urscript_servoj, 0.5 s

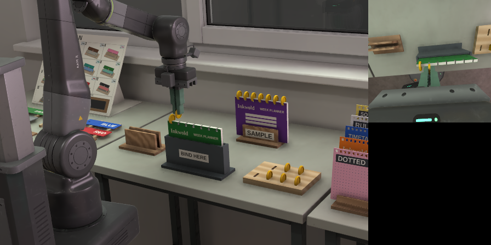R joints 15 13 102 0 66 -5, 382 -158 174, 0 0 -100, -19 -98 0, 4. Torso joints 340. Camera -1072 -891 704, 85 42 -33, 42 -91 -7
servoj([0.2702, 0.2210, 1.7747, -0.0038, 1.1481, -0.0810])
rq_move(246)
set_torso([0.340])

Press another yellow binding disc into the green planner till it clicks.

servoj([0.2682, 0.2233, 1.7721, 0.0005, 1.1489, -0.0803])
rq_move(255)
